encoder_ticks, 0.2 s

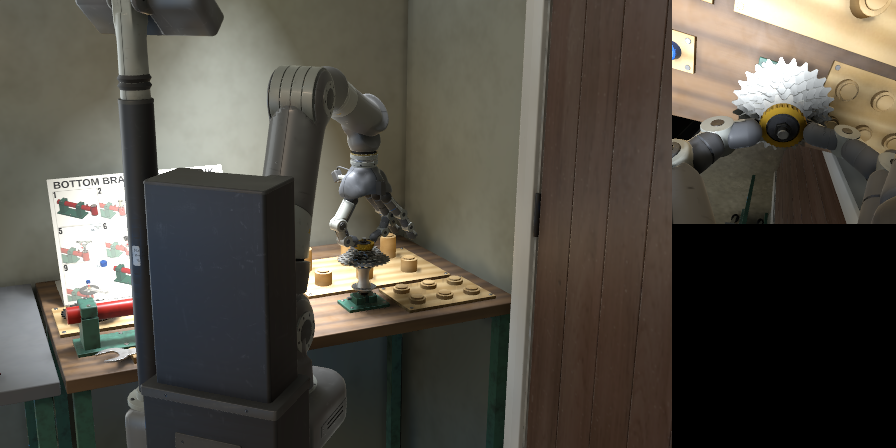R joints 2 14 6 95 -26 84 10, 576 26 139, 1 0 -100, 86 -51 1, 37, tips 0 -32 158, 30 118 163, 0 28 160, -30 116 164. Torso joints 562. Base. Camera -1137 -600 683, 89 36 -26, 37 -93 -1
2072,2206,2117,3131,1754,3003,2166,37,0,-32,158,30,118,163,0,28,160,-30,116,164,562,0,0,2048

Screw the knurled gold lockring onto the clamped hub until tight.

2044,2206,2082,3131,1762,3002,2432,22,0,-29,157,30,116,164,0,24,158,-30,115,164,562,0,0,2048
